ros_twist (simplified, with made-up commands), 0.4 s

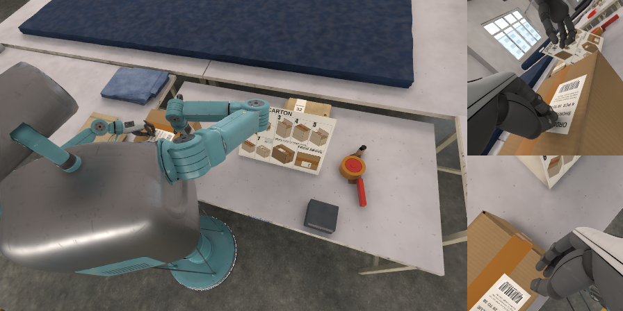R 360 -132 1038, 41 62 -67, -32 -59 -74, 13, tips 15 33 125, 21 61 125, 4 61 126. L 442 13 979, 8 -37 -92, -18 91 -38, 0, tips 14 -45 122, 22 -49 125, 4 -50 125. Base. Camera -276 -348 1850, 50 0 -87, -19 -98 -11

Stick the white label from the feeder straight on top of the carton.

right_twist: {linear: {x: 0.000, y: 0.001, z: 0.000}, angular: {x: 0.00, y: 0.00, z: 0.00}}
right_gripper: {position: 0.013}
right_thumb: {thumb_x: 0.000, thumb_y: 0.000, thumb_z: 0.000}
right_index: {index_x: 0.000, index_y: 0.000, index_z: 0.000}
right_middle: {middle_x: 0.000, middle_y: 0.000, middle_z: 0.000}
left_twist: {linear: {x: 0.000, y: 0.000, z: 0.000}, angular: {x: 0.00, y: 0.00, z: 0.00}}
left_gripper: {position: 0.000}
left_thumb: {thumb_x: 0.005, thumb_y: -0.032, thumb_z: -0.025}
left_index: {index_x: -0.002, index_y: 0.021, index_z: -0.016}
left_middle: {middle_x: 0.002, middle_y: 0.012, middle_z: -0.008}
cmd_vel: {linear: {x: 0.000, y: 0.000}, angular: {z: 0.000}}
